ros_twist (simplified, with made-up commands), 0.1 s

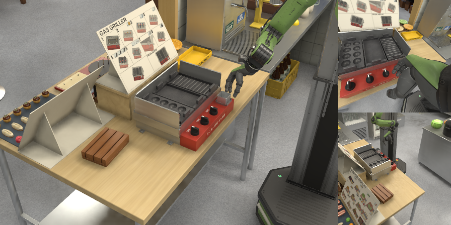R 343 -381 1023, 42 -8 -90, -67 -70 -25, 49, tips 15 15 124, 24 79 126, 7 78 125, -10 40 66. Base. Camera 1740 128 2008, -69 -40 -60, -51 86 0

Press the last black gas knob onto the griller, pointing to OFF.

finished: true
